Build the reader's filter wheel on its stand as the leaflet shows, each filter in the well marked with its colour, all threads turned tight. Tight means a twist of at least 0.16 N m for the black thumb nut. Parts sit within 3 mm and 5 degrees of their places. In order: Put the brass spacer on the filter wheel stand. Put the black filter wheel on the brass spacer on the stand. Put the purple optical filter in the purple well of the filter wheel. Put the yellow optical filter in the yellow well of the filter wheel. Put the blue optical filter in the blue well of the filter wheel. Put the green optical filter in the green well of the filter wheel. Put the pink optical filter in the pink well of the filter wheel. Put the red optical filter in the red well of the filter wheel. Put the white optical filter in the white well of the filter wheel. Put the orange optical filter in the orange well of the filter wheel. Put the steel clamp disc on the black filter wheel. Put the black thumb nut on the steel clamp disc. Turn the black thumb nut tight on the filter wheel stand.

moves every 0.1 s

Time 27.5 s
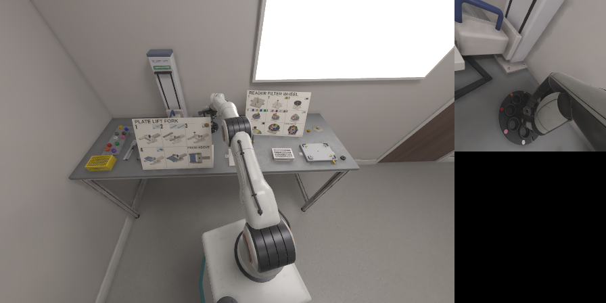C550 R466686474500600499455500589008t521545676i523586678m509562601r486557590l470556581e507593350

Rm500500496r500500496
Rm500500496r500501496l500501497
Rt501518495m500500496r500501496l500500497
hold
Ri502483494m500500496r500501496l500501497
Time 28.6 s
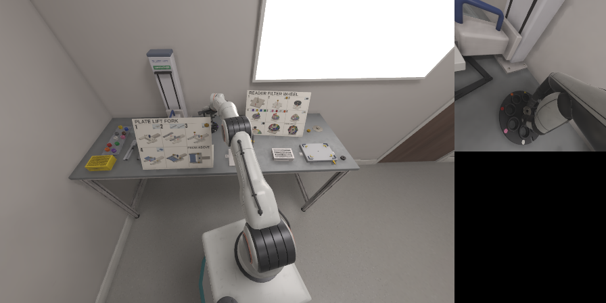C550 R466686474500600499455500589008t521546676i522586678m509564589r486560580l469559573e507593349

R501495499
R501491499
R501484499
R501478498500501500500
R505472493500503500500
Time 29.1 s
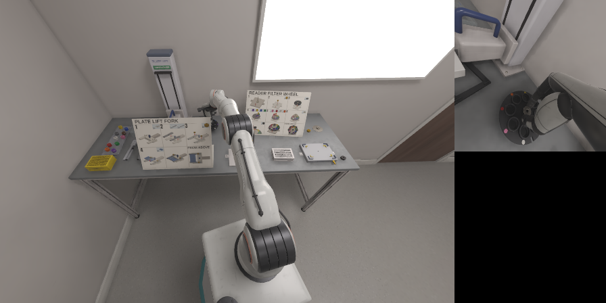C550 R466679473500600500456500590008t521546676i522586678m509564589r486560580l469559573e508590348

R510469486500506500500
R516467478500510500500
R521468471500513499500
R524470467500515499500
R525473465499517499500
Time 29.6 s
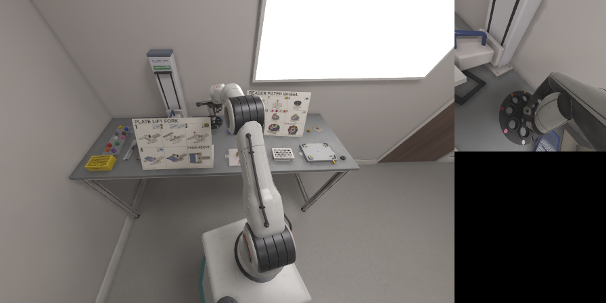C550 R476663460499600501478498597008t521546676i522586678m509564589r486560580l469559573e511565335

R525477465499517499500
R526480465499516499500
R526482465498516498500
R526484464498517498500t500518494r500501499
R526486463499518498500
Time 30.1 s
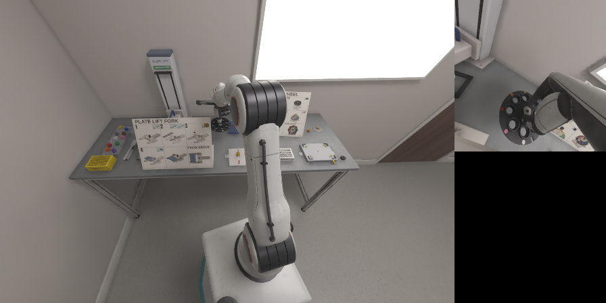C550 R490653440498600502510499599008t520546676i522586678m509564589r486561580l469559573e514547316

R527489463499518498500
R527492463498517499500
R527495464498517499500
R526498464498518498500
R526501463499518498500
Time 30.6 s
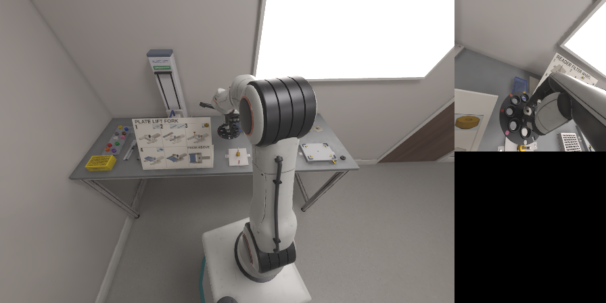C550 R504650420499600501542499591008t519546676i522586678m509564589r486561579l469559572e518538300

R527504463499517499500
R527507464498517499500
R523512469498516499500
R519517474499513499500
R514519482499509498500
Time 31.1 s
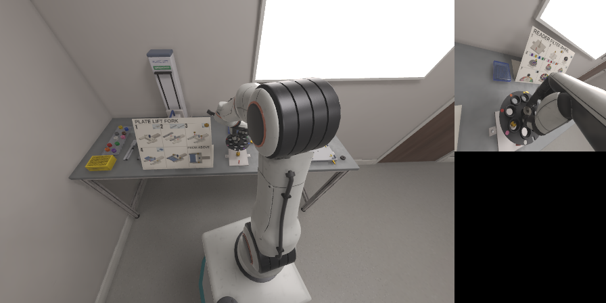C550 R516657404499600501566500575008t519546676i522586678m509564589r486561579l469559572e520535291

R508520489499505499500
R503517495499502499500
R502513498
R501506500
Rt503518495
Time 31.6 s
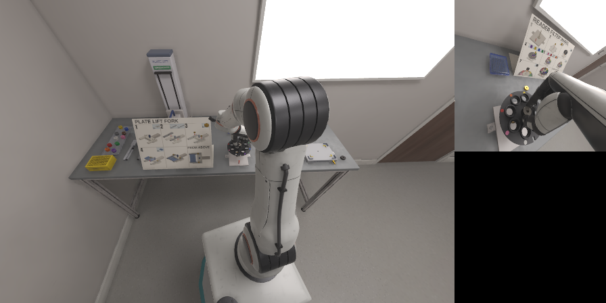C550 R518665402500600500568500573008t519546676i522586678m509564589r486561579l469559572e519536295

hold
R500498499
hold
R500499499500501500500
R500499499
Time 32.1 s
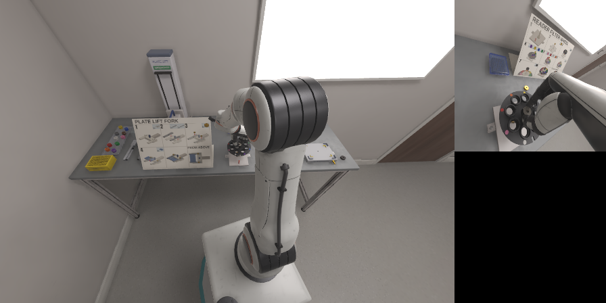C550 R517664402500600500569500573008t520546676i522586678m509564589r486561579l469559572e519536295

R499500499500501500500
R499502499500501500500
R499503499500501500500
R500504499
R501504499
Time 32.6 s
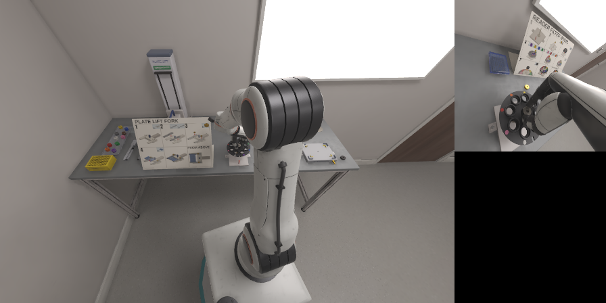C550 R517666402501600500570500572008t520546676i522586678m509564589r486561579l469559572e518537296

R501504499
R500504499
R500504499
R500504499
R501504499
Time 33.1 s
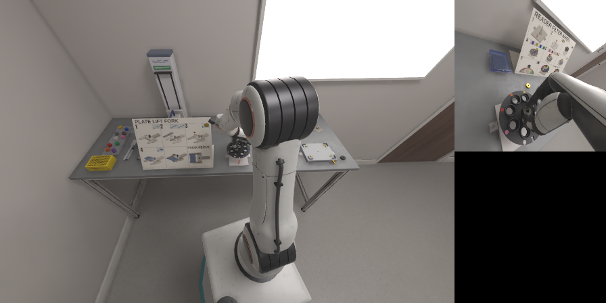C550 R517669402500600500570500572008t520546676i522586678m509564589r486561579l469559572e518538298

R501504499
R500504499
R500504499
R500504500
R501504500
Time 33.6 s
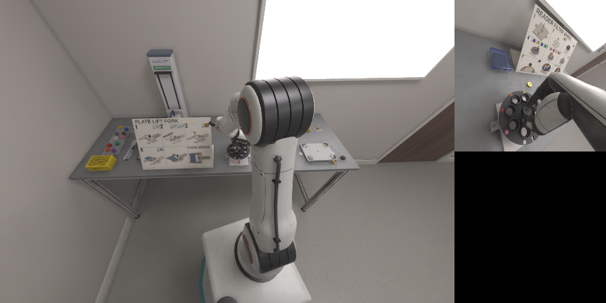C550 R517673402500600500570500572008t520546676i522586678m509564589r486561579l469559572e517538300

R501503499
R501503499
R500504499
R500504499
R500504499
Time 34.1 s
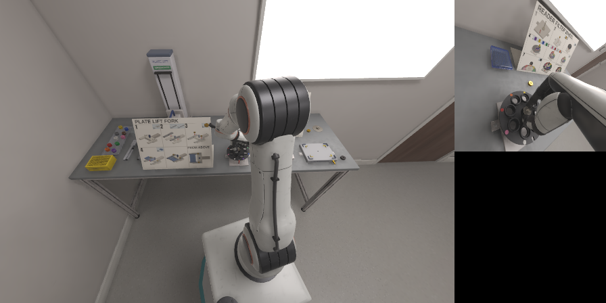C550 R517675402500600500570500572008t520546676i522586678m509564589r486561579l469559572e517539302

R501504499
R501504499
R500503500
R500503500
R500503499
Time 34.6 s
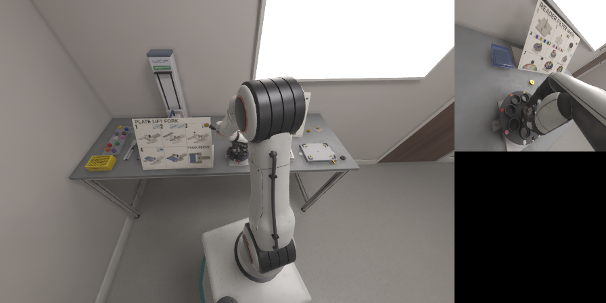C550 R517678402500600500570500572008t520546676i522586678m509564589r486561579l469559572e516540304

R501503499
R501502499
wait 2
Rt502512497i502488496
R500499499t500503499i500497499
Rt500499500i500501500
R500498499t500498500i500501500
R501494499t500498500i500501500
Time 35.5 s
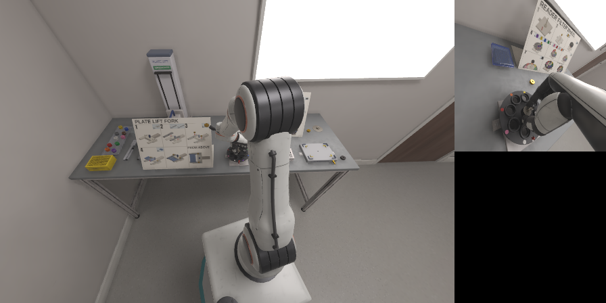C550 R517679402500600500570500572011t520544676i522589678m509564589r486561579l469559572e516540304

R501490499t500498500i499502500
R500484499t500494500i499507500m500500503r500499502l500499502
R498480498t501494500m500498509r500496505l500499505
R494478494501501501500m500499506r500497509l500498504
R489481489m499498510r500499505l501498508
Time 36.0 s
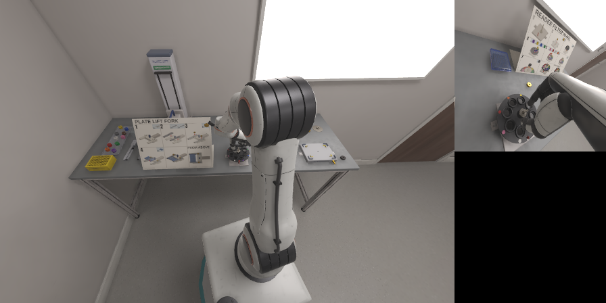C550 R516670401500600501570499571020t520538676i521596678m509562596r486557585l468558576e517537298

R482486482501501502500t501500500m499499508r500500503l501499505
R475491476502501503500r500500503
R468494471503502503500l501500502
R464497468503502503500m500501502r500500503l501500502
R463500467502502504500r500500503
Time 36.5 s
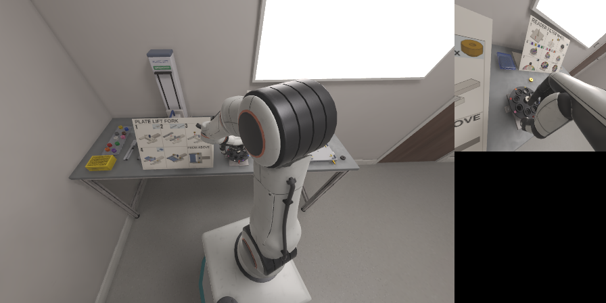C550 R500665388496600507572498569020t521538676i521597678m509561604r486557590l470557582e517534287

R463502466502502504500r500500503l500499502
R463502466502502504500r500500503
R462502466502502504500m500500501
R462502467502502504500
R463502467502502505500l501500500
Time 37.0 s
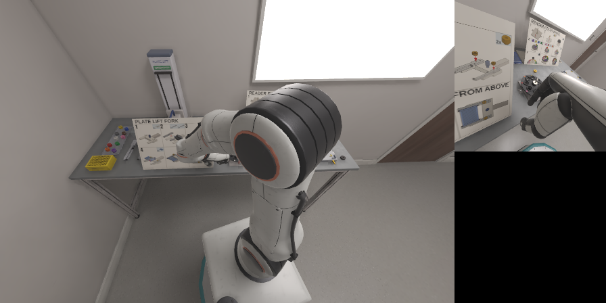C550 R479666370491599514576498565020t521538676i521596678m509561605r486557594l469556584e514533280

R464504467502502505500
R464505468502502504500
R468505472502502504500
R474503477501501504500
R480499481500500503500
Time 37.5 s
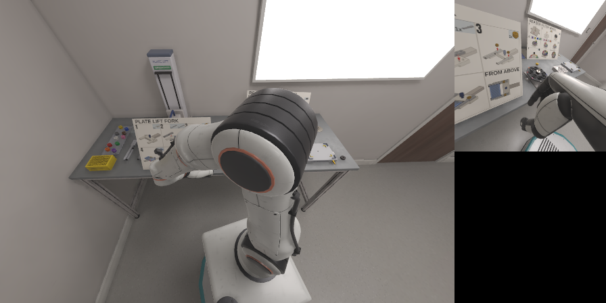C550 R455669352485597521578498563020t521538676i521596678m509561605r486557594l470556585e505535277

R485494486
R489491491499500501500
R494492495
hold
R500499499
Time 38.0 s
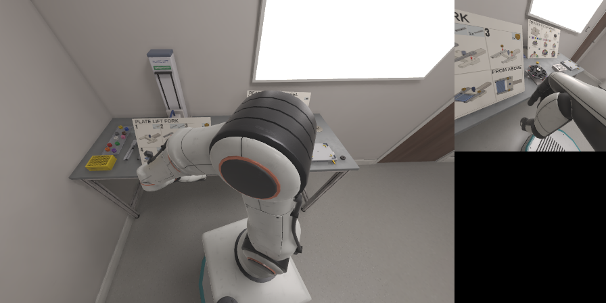C549 R455664350485597521579499562020t521538676i521596678m509561605r486557594l470556585e509534277

hold
hold
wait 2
R502500501
hold
R501500501
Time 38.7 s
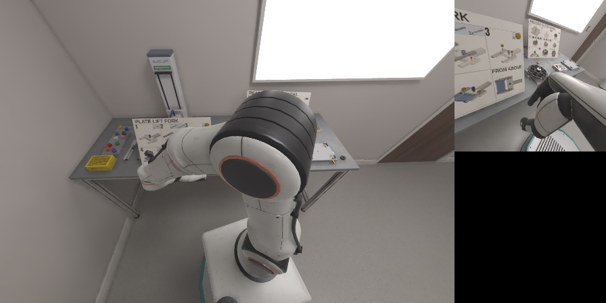C550 R455665350484597520579500562020t521538676i521596678m509561605r486557594l470556585e509534277

hold
hold
hold
B501502500
B504506500
R501500500 B509513500
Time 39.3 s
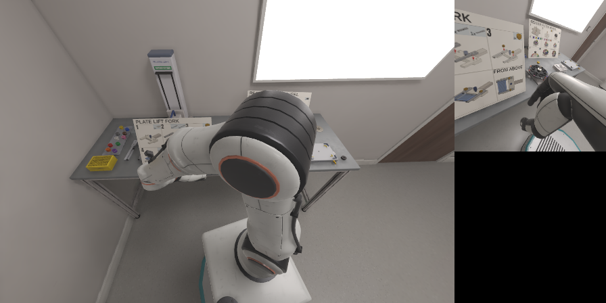C550 R449666348484597520578500563020t521538676i521596678m509561605r486557594l470556585e505535275

B513521500
B517528500
B521534500
B525540500
B528544500
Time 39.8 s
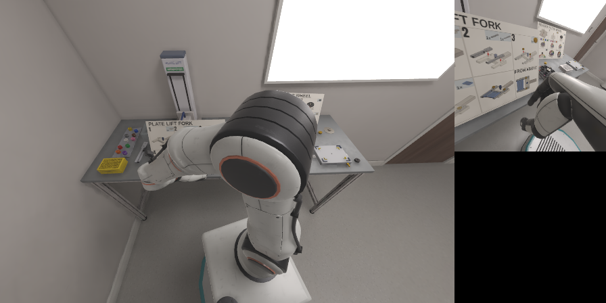C549 R457661351484597520578500562020t521538676i521596678m509561605r486557594l470556585e515530278

B531548500
B533552500
B535555500
B536557501
B537558501
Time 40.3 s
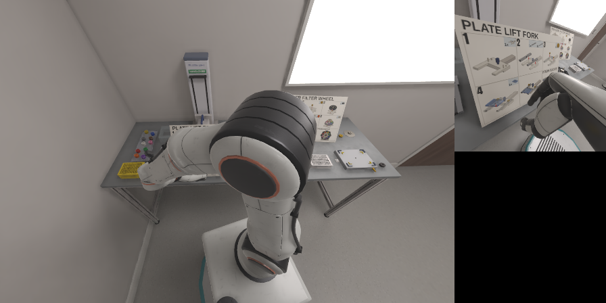C549 R456668353484597520578500562020t521538676i521596678m509561605r486557594l470556585e514537280

B537559500
B536558500
B535556500
B534553500
Rm499500500 B532550500
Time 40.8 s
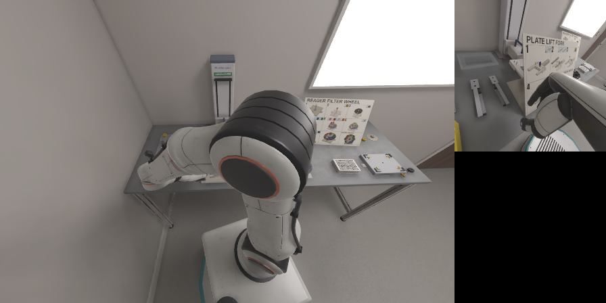C549 R452661355484597520578500562020t521538676i521596678m509561605r486557594l470556585e510530281

B529545500
Ri500499499 B526541500
B523536500
Ri501500500 B519530500
B515524500
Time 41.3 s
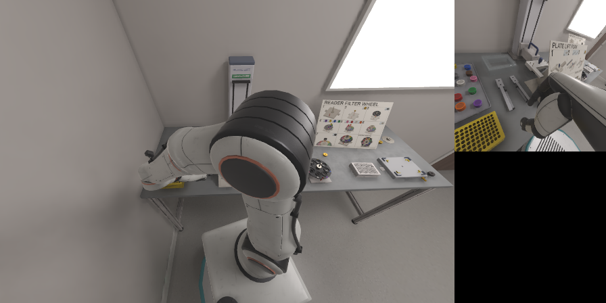C549 R453666358484597520579500562020t521538676i522596678m508561605r486557594l470556585e509535284

B510516500
B505509500
hold
hold
hold
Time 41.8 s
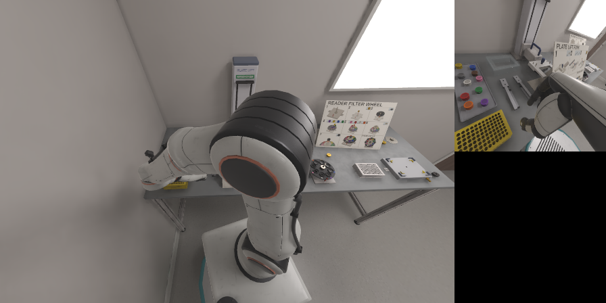C548 R458663355484597520578500563020t521538676i523596678m508561605r486557594l470556585e513532282

hold
R496499506
R492499512
R490497515
R489495516501501501500
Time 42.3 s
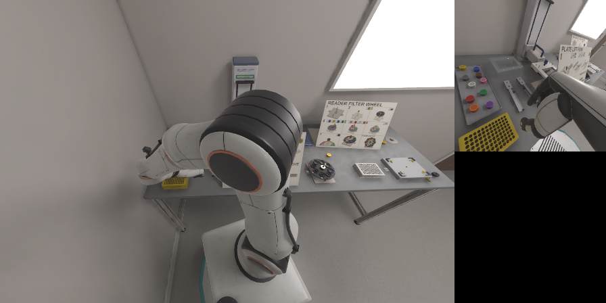C548 R454663360484597520578500563020t521538676i523596678m508561605r486557594l470556585e510533284

R488499518502501502500
R485504521503501502500
R481509526503502502500
R478511530503502502500
R477513532503501502500
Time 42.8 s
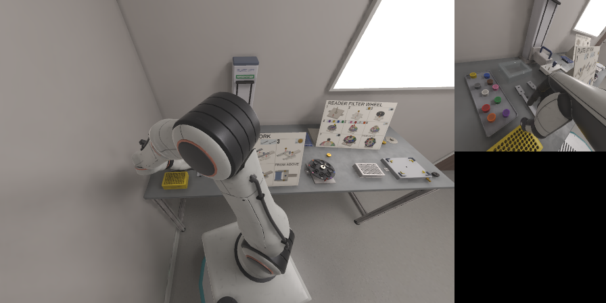C548 R443667374482595525580499560020t521538676i523596678m508561605r486557594l470556585e499538292

R478513530503501502500
R482513525502501502500
R487513518502501502500
R493516511
R497518505
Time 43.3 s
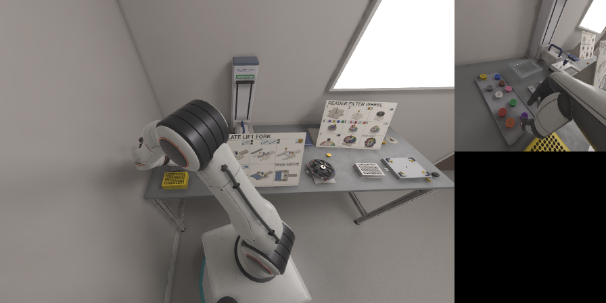C548 R435676385481594527581499559020t521538676i523596678m508561605r486557594l470556585e488546301

R500515501
R501510499
R501504499
Ri499500500
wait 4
R501499499
hold
hold
